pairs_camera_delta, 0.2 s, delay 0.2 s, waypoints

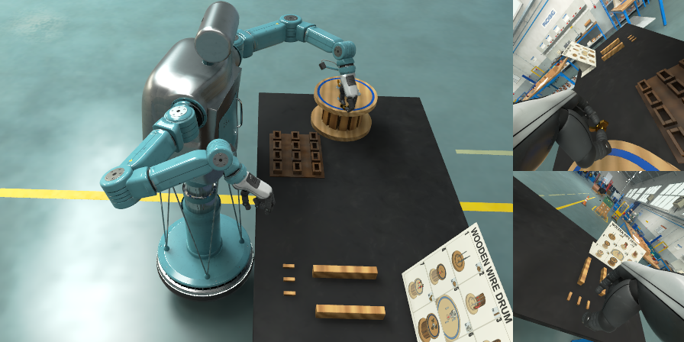R 4 108 1405, -2 72 70, 96 21 -19, 26, tips 15 18 124, 15 75 125, 6 43 74. L 347 -241 1895, -3 72 69, -35 -66 67, 5, tips 18 -32 106, 18 -60 108, 7 -45 63. Base. Camera 2157, 2 -72 -69

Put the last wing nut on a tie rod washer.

R: position x=+0 y=+0 z=+0 rotation rx=+0.3 ry=-0.1 rz=+0.3 grip=-1 thumb thumb_x=+1 thumb_y=+0 thumb_z=+0 index index_x=+0 index_y=+0 index_z=+0 middle middle_x=+0 middle_y=+0 middle_z=-1 | L: position x=+49 y=-73 z=+50 rotation rx=+0.3 ry=-7.7 rz=-7.8 grip=-5 thumb thumb_x=+1 thumb_y=-1 thumb_z=-2 index index_x=+1 index_y=+5 index_z=-3 middle middle_x=+0 middle_y=+0 middle_z=+0 | base forward=+0 left=-1 turn_left=+0.0
